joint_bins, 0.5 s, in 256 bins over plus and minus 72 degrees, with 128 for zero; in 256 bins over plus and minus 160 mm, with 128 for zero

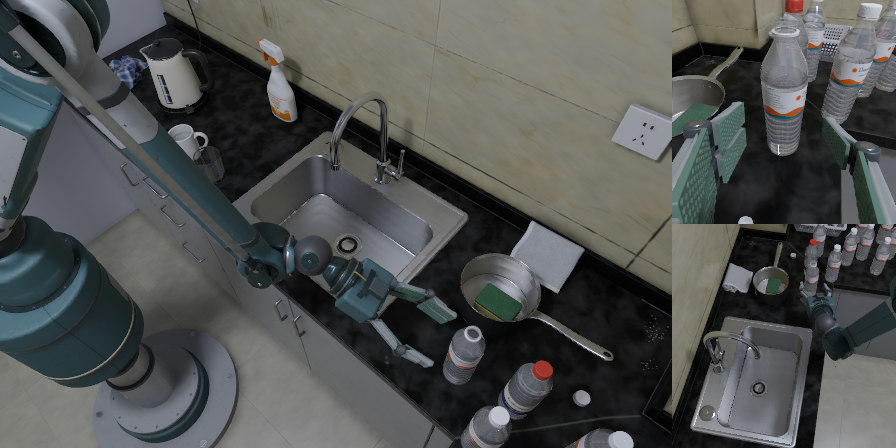R joints 51 42 162 -42 34 47, 526 -783 924, 23 -88 -42, -97 -26 0, 99. Torso joints 186. Camera 152 -939 1850, 40 44 -80, 68 -73 -7

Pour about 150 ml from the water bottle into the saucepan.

132 137 124 132 126 123 154 128
